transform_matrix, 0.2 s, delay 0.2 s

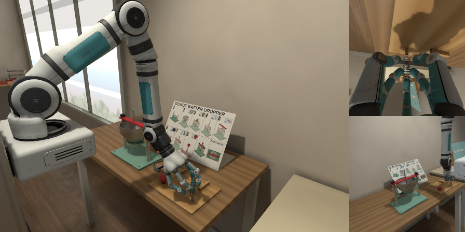R 461 -231 82, 20 -58 -79, 76 -41 50, 40, tips 0 -35 147, 33 -11 146, 10 11 148, -20 28 146, -14 -6 149. Base. Camera -89 -682 609, 68 66 -32, 70 -72 -1
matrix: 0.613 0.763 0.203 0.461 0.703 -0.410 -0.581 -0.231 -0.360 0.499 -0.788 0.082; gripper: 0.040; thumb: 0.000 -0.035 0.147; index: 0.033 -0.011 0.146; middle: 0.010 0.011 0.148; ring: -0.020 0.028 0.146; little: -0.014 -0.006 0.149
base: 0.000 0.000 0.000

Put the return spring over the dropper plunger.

matrix: 0.582 0.781 0.227 0.464 0.729 -0.376 -0.572 -0.213 -0.362 0.498 -0.788 0.112; gripper: 0.025; thumb: 0.000 -0.034 0.146; middle: -0.003 0.002 0.139; ring: -0.021 0.028 0.146; little: 0.001 0.003 0.140
